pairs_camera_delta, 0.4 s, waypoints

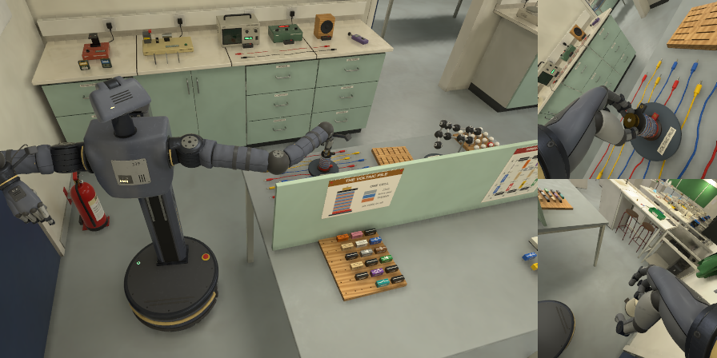R -684 114 1110, 12 61 79, 67 54 -52, 40, tips 15 9 116, 15 85 117, 7 43 74, -10 40 66, -22 39 59. L 283 -137 1742, -3 71 70, -31 66 -69, 25, tips 15 -24 125, 24 -63 126, 6 -63 126, -10 -41 66, -21 -39 60. Base. Camera 1238, 3 -71 -70

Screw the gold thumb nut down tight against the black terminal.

R: position x=+0 y=+1 z=+0 grip=+1 thumb thumb_x=+0 thumb_y=+0 thumb_z=+0 index index_x=+0 index_y=+0 index_z=+0 middle middle_x=+0 middle_y=+1 middle_z=+0 ring ring_x=+0 ring_y=+0 ring_z=+0 little little_x=+0 little_y=+0 little_z=+0 | L: position x=+0 y=+1 z=-1 rotation rx=+0.0 ry=+0.0 rz=+0.0 grip=-19 thumb thumb_x=+4 thumb_y=-38 thumb_z=-15 index index_x=-2 index_y=+15 index_z=-6 middle middle_x=-1 middle_y=+14 middle_z=-7 ring ring_x=+0 ring_y=+0 ring_z=-5 little little_x=+1 little_y=-1 little_z=-4 | base forward=+0 left=+0 turn_left=+0.0
